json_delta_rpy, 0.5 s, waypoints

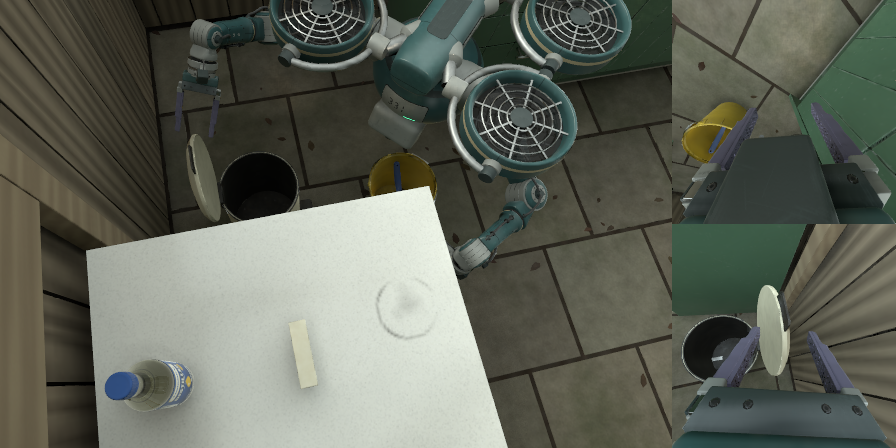R 465 -410 641, 69 19 -70, 47 -85 23, 70. L 385 311 421, 10 -12 -99, 99 -7 11, 80. Camera 813 163 1726, -29 -12 -95, -54 84 6

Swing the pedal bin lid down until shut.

{"right": {"position": {"x": 30.8, "y": 6.9, "z": -29.2}, "rotation": {"roll": 0.0, "pitch": 0.0, "yaw": -0.1}}, "left": {"position": {"x": 0.0, "y": -0.1, "z": 0.0}}}
